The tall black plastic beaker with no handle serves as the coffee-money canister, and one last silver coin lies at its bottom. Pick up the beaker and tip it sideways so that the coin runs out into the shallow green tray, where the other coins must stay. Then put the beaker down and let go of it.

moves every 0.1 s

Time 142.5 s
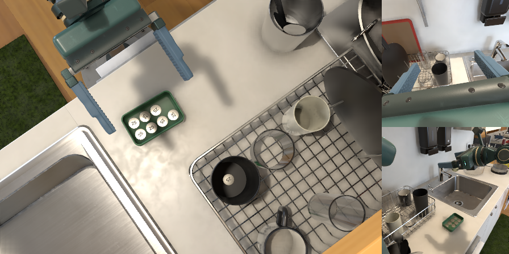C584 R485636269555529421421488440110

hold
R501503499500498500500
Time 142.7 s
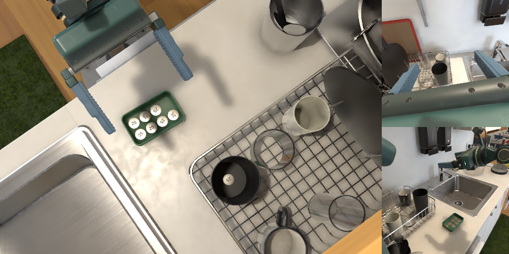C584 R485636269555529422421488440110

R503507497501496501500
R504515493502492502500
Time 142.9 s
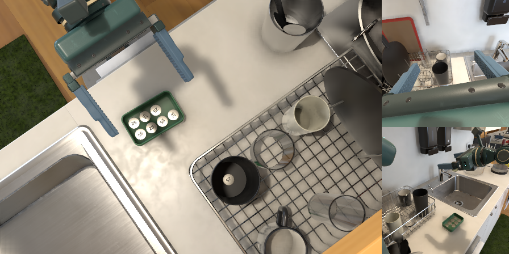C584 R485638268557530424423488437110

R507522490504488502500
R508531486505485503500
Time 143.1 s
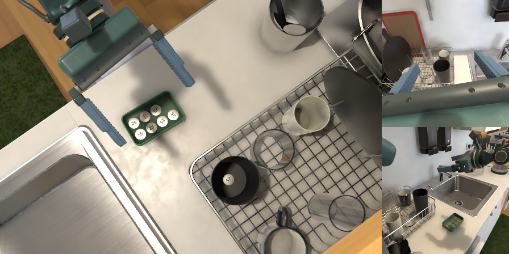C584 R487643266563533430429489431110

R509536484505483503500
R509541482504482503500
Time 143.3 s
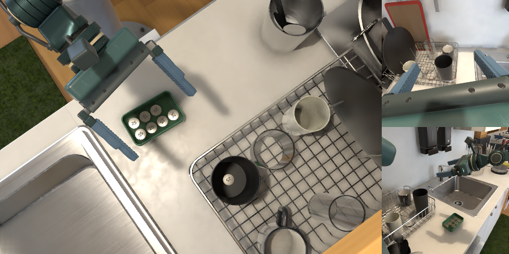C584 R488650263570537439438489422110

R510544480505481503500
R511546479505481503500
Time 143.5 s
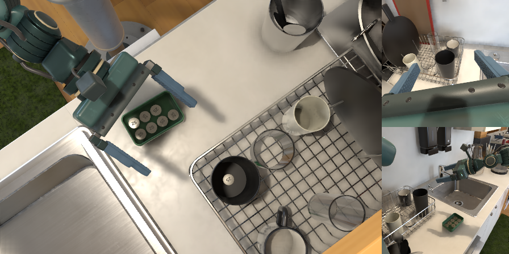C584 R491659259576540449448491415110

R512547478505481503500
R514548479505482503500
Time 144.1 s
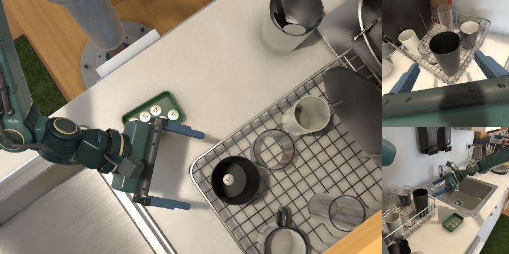C584 R500686248586548484483498402110

R514527491503489502500
R509515495502493501500
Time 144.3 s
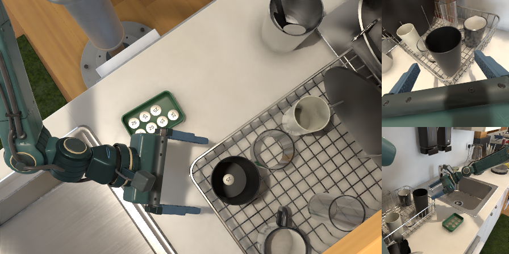C584 R502690246586550491490500401110

hold
R501501500
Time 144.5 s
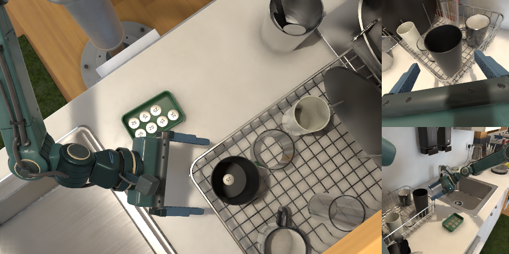C584 R503691246586550493491500400110

hold
hold
R508504498
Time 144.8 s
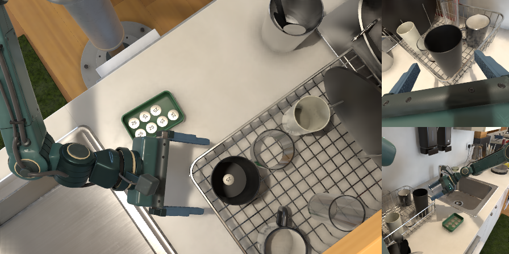C584 R503691246586550493491500400110

R517508497
R527514497
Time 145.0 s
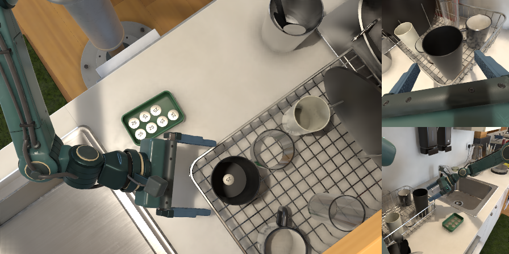C584 R507693245586550493491500400110

R531516497
R530517497
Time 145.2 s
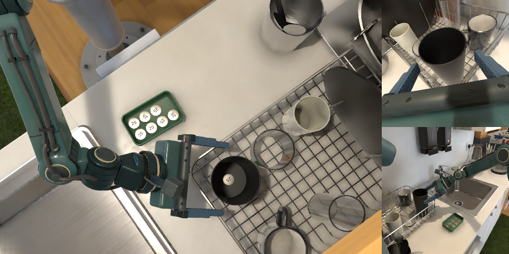C584 R513697245586550493491500400110

R526514497
R519511498
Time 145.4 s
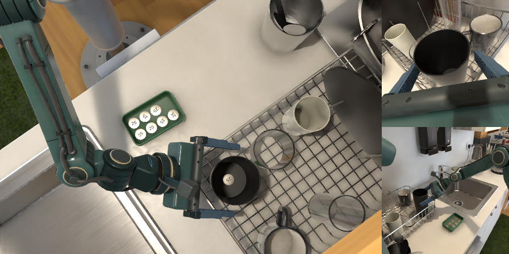C584 R518699244586550493491500400110

R513507499
R506504500
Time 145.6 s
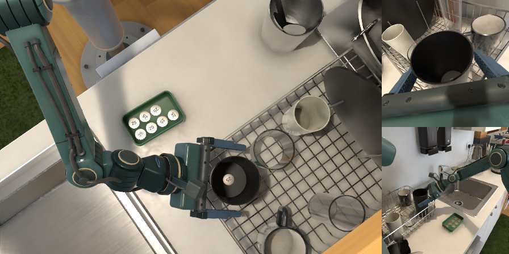C584 R520700244586550493491500400110

R502502500
hold
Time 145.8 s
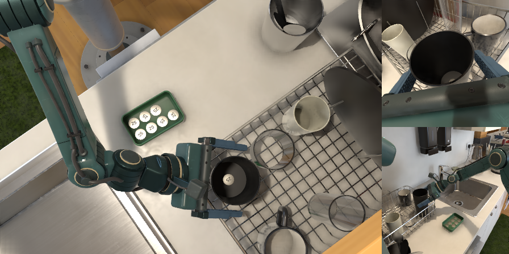C584 R521701244586550492491500400110

R500500500500500500460
R500500500500500500460
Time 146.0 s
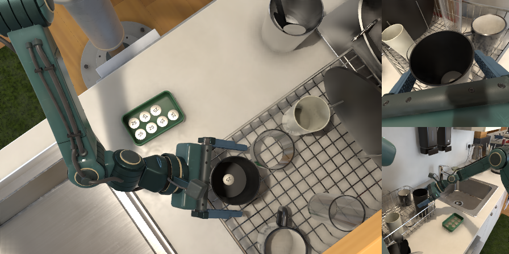C584 R521701244586550492491500400110

R500500500500500500460
R500500500500500500460
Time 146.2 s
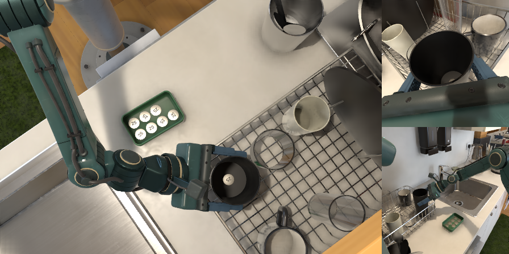C584 R521701244586550492491500400084

R500500500500500500460
R500500500500500500490
R500499500500500500490
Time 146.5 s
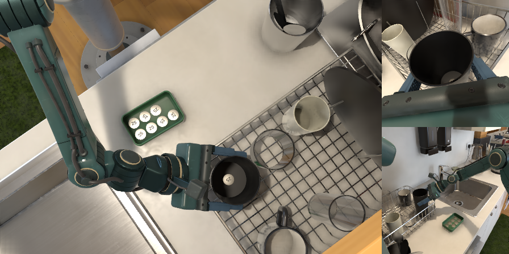C584 R521701244586550492491500400084

R500492500500500500490
R500483500
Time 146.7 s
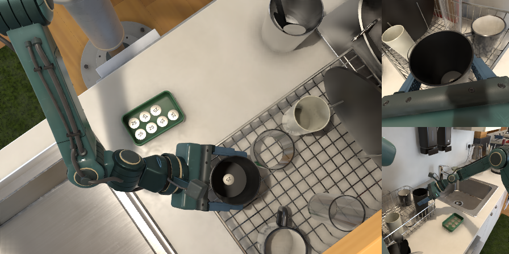C584 R521699244586550493491500400083

R500470500
R500460500
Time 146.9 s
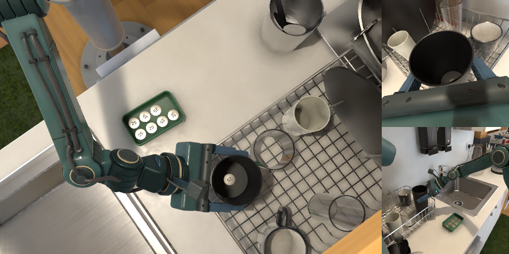C584 R521693244586550493491500400083

R500452500
R500451500
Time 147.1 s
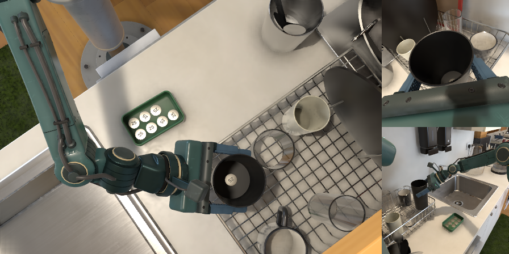C584 R521684244586550492491500400083

R500458500
R500468500
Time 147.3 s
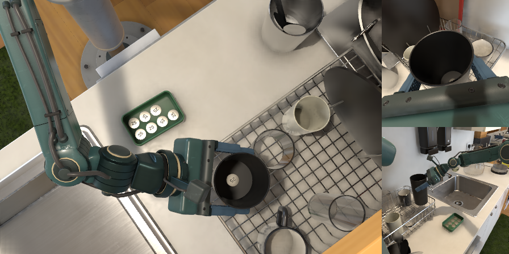C584 R521676244586550492491500400083

R500483500
R500493500
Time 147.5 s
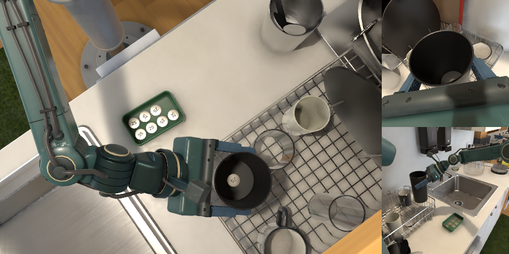C584 R521673244586550492491500400083

hold
hold
R498498500497498501500
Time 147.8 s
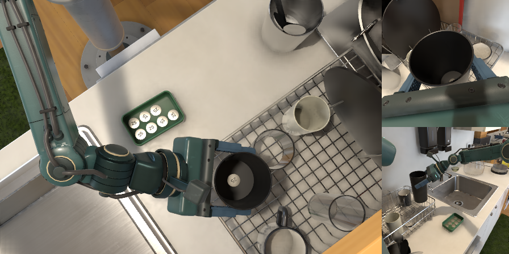C584 R521673244586550492491500400083

R496495500493496502500
R493491500488494503500
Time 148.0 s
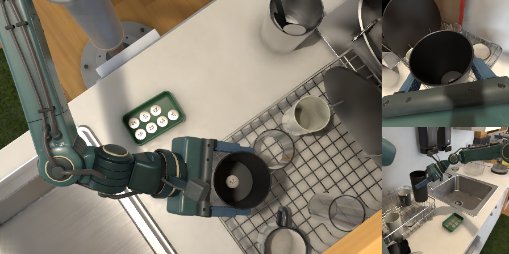C584 R520672244586551493494496400083

R490490500485492504500
R487491500483491504500
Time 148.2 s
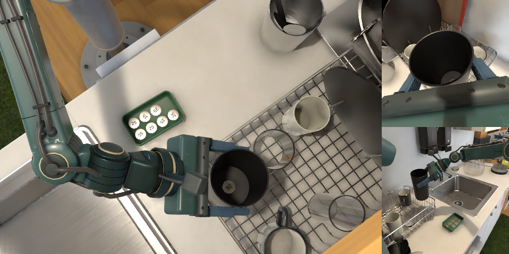C584 R518670244585552492499486401083

R486493501483491504500
R485496502483490505500
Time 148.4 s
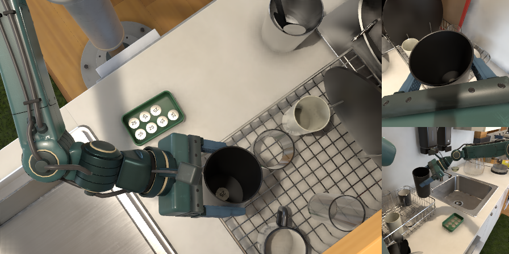C584 R515669244584553491505475403083

R484498503483490505500
R483501503482490505500
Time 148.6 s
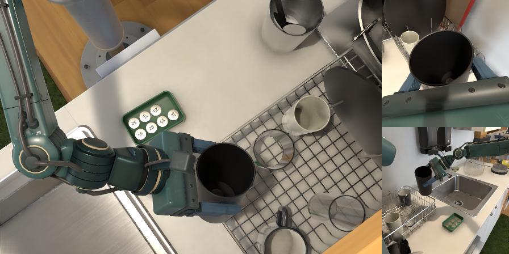C584 R512668245583555490513464408083

R483503504482491505500
R483505504482491505500
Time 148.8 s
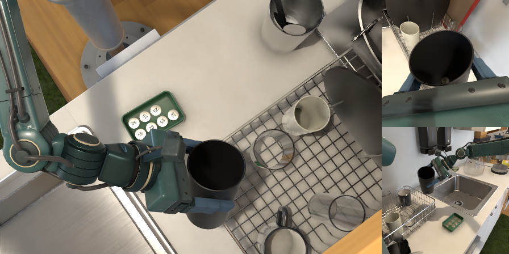C584 R509669245582556489520453414083

R482508505483490505500
R481511505483490505500
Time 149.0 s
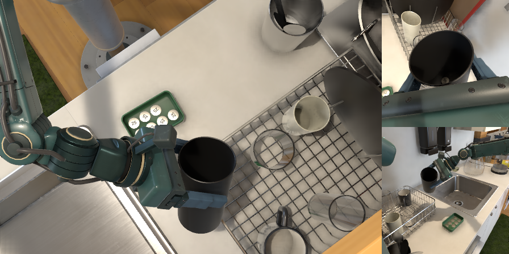C584 R505670246581557487527444422083

R482514506483490505500
R482518506482491505500
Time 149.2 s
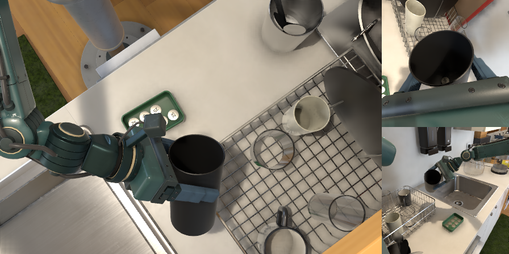C584 R502673247580558486534436431083

R482521506482491505500
R481523506482491505500
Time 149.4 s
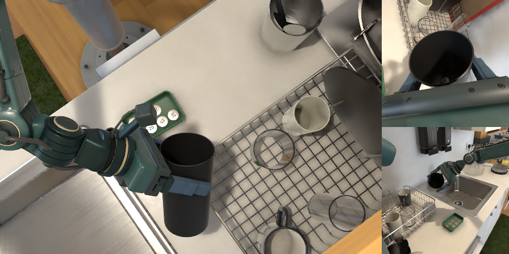C584 R498677248579559483540430441083

R481524506483490505500
R482525506483490505500
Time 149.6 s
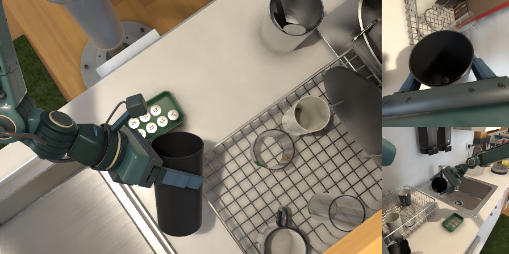C584 R494681250578559481546425453083

R484525507483490505500
R484526507482490505500
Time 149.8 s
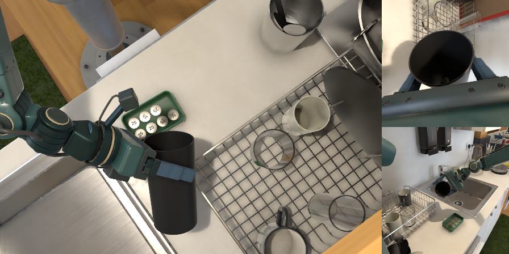C584 R491686251578559480551421465083

R484526507482490505500
R485527507482491505500
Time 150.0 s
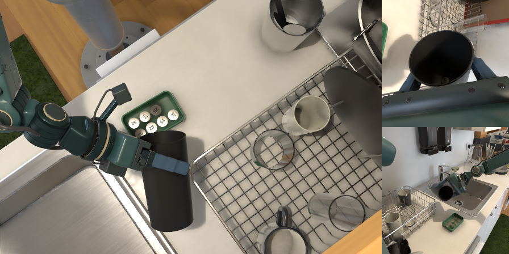C584 R488692252577559478555420478083

R486527507483491505500
R488529507483490505500
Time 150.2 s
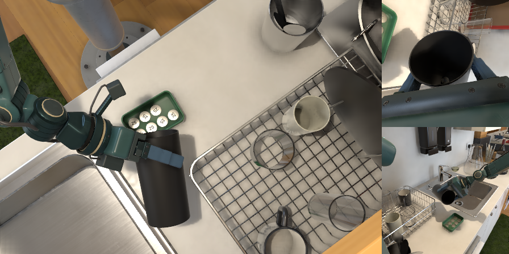C584 R486697254577559475559420491083

R489529506483491504500
R492524505486493504500
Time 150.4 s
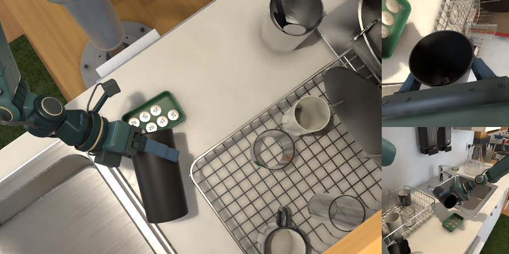C584 R483703255577558474561421504083

R494518504490495503500
R497509502495497502500
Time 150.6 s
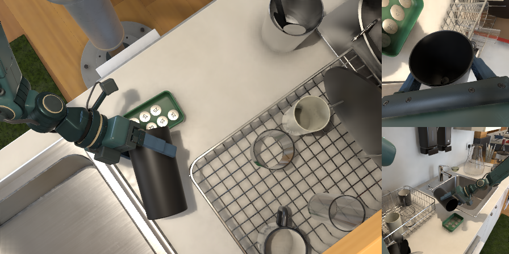C584 R482706256577558472563423513083

hold
hold
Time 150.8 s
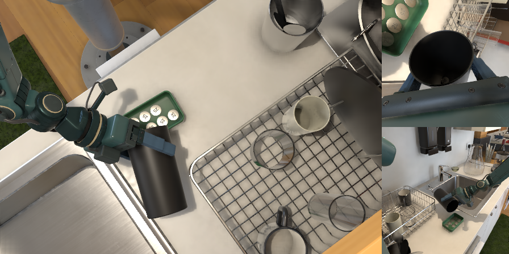C584 R482707256577558472563424514083

hold
R499501502495500498500
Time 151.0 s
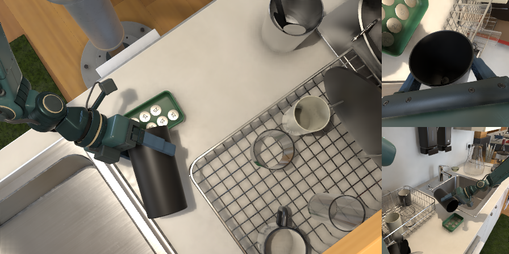C584 R482707256577558472563424515083

R498502503490500497500
R497504505487501496500
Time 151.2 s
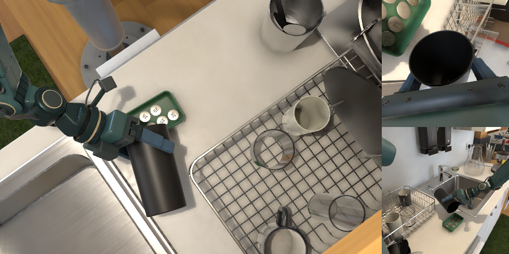C584 R481708257578553467561423521083

R497504505485501496500
R496504505486501496500
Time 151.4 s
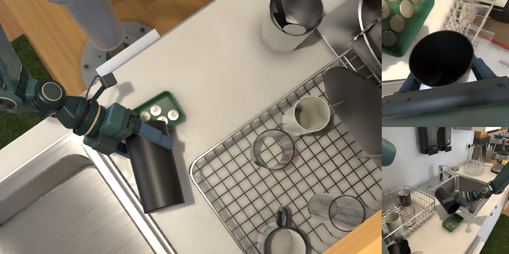C584 R481709258579547461559424528083

R497502504487501496500
R499500504489500497500
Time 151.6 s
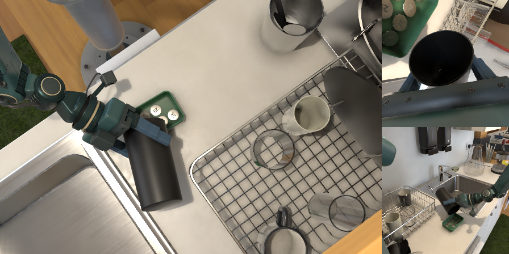C584 R480709259580542457557425534083

R499500503491500498500
R499499503493500498500
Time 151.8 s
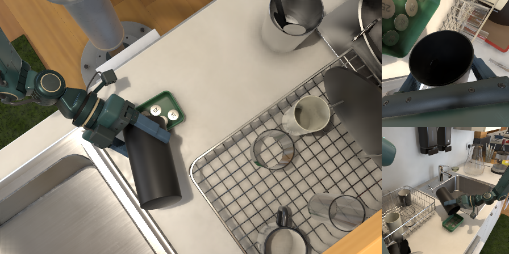C584 R480709259581539455556427538083

R499498502494500498500
R500498502495500498500
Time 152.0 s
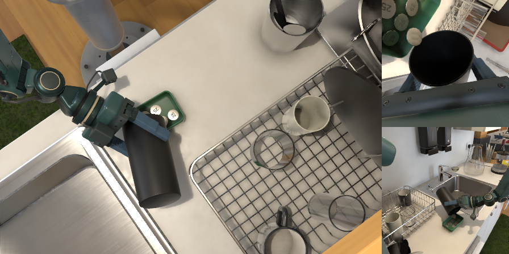C584 R480709260581535453555428542083

R499498502495500498500
R499498503494500498500
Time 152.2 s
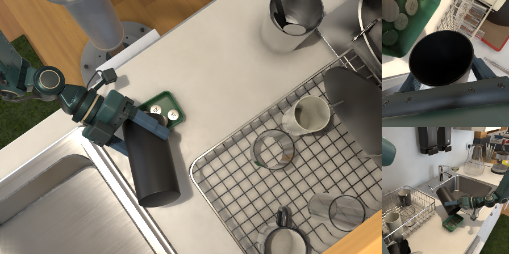C584 R480708260581533452555428543083

R499498503494500498500
R500498502494500499500
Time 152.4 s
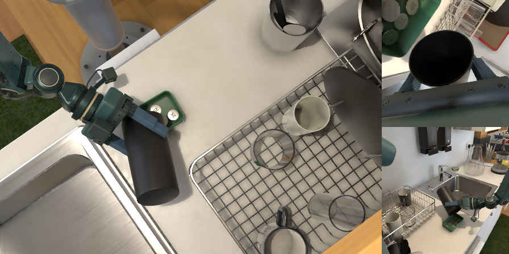C584 R479708261582530451554429546083

R500498502495500499500
R500498502495500498500
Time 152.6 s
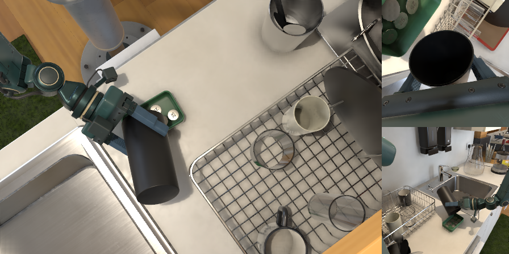C584 R479708261582528450553431549083

R499499502496500498500
hold
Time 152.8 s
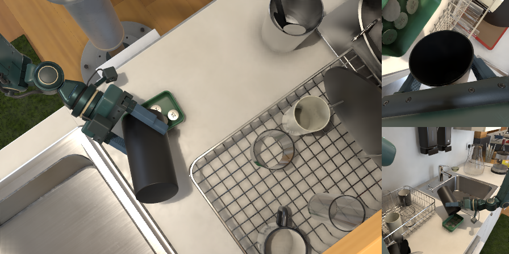C584 R479707261582526449552431550083

hold
hold
R502497499503501499500
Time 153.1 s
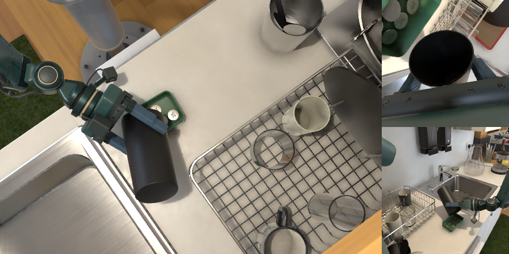C584 R479707261582525449552431550083

R504493498508502498500
R507489497513504497500
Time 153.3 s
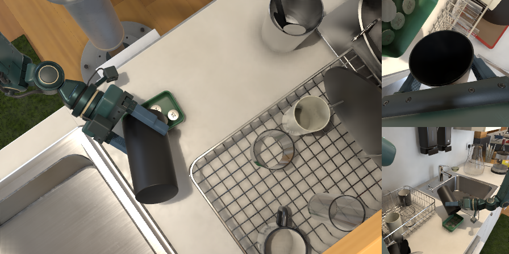C584 R480706261582527449552428547083

R509486496517505496500
R510483495518506495500
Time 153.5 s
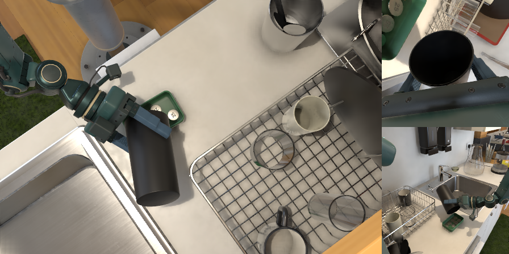C584 R482704260581530450552423537083

R511482495519506494500
R512481494519506494500
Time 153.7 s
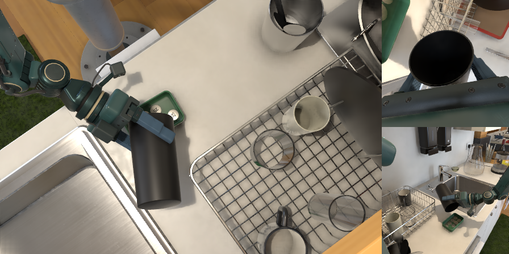C584 R484700259580534451550417524083

R513480494520506495500
R513479494520506495500
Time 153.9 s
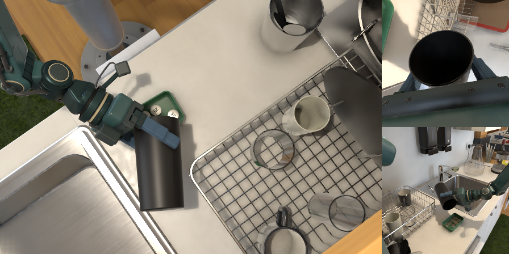C584 R486697258580537453548413511083

R513479494519506495500
R514480493519506494500
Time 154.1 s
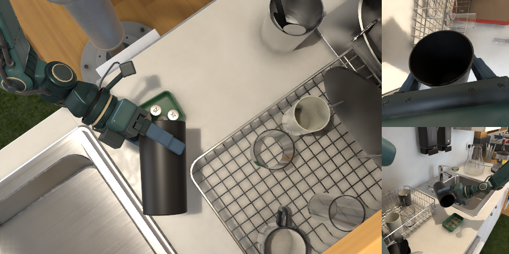C584 R489693257579541455545411497083

R515479493519507494500
R516479493519507495500
